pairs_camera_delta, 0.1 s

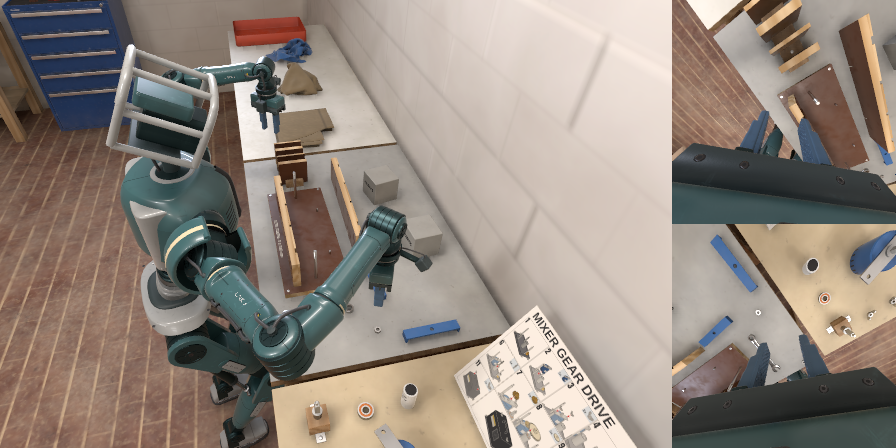R 99 155 974, 0 74 67, -17 66 -73, 42. L -228 -337 1503, -1 73 68, 85 36 -38, 42. Base. Camera 1065, 1 -74 -68

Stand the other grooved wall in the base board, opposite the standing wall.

R: position x=-1 y=-2 z=+0 | L: position x=-1 y=+0 z=+1 rotation rx=-0.1 ry=+0.1 rz=-0.1 | base forward=+5 left=-6 turn_left=-1.7
